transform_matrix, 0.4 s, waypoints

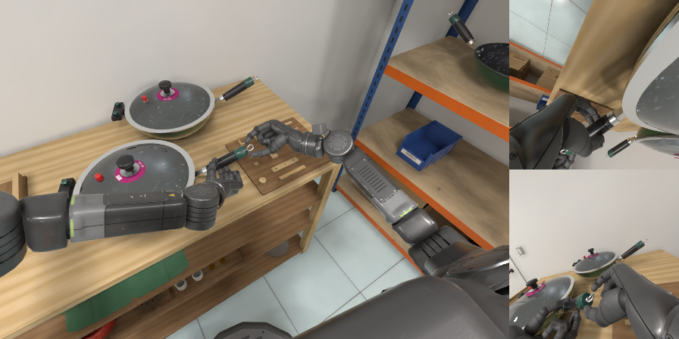R 513 -205 154, 15 88 -45, 97 -4 25, 17, tips 15 25 124, 15 69 126, 7 44 74, -10 40 66, -22 39 60. L 520 -111 106, 97 -25 -2, 13 44 89, 24, tips 15 -27 124, 24 -66 125, 7 -66 125, -10 -43 55, -22 -42 51. Base. Head -22 50. Camera 64 -32 632, 60 -24 -77, -38 -93 0
right matrix: -0.202 0.968 0.148 0.513 0.472 -0.036 0.881 -0.205 0.858 0.248 -0.450 0.154; gripper: 0.017; thumb: 0.015 0.025 0.124; index: 0.015 0.069 0.126; middle: 0.007 0.044 0.074; ring: -0.010 0.040 0.066; little: -0.022 0.039 0.060
left matrix: 0.209 0.135 0.969 0.520 0.863 0.441 -0.248 -0.111 -0.460 0.887 -0.024 0.106; gripper: 0.024; thumb: 0.015 -0.027 0.124; index: 0.024 -0.066 0.125; middle: 0.007 -0.066 0.125; ring: -0.010 -0.043 0.055; little: -0.022 -0.042 0.051
base: 0.000 0.000 0.000
head: -0.385 0.871

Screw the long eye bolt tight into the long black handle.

right matrix: -0.773 0.618 0.145 0.512 0.387 0.278 0.879 -0.204 0.503 0.736 -0.454 0.153; gripper: 0.016; thumb: 0.015 0.024 0.124; index: 0.015 0.068 0.126; little: -0.021 0.039 0.060
left matrix: 0.209 0.135 0.969 0.520 0.862 0.443 -0.248 -0.110 -0.463 0.886 -0.023 0.106; gripper: 0.009; thumb: 0.017 -0.042 0.120; index: 0.023 -0.060 0.124; middle: 0.006 -0.055 0.121; ring: -0.010 -0.043 0.056; little: -0.021 -0.042 0.051
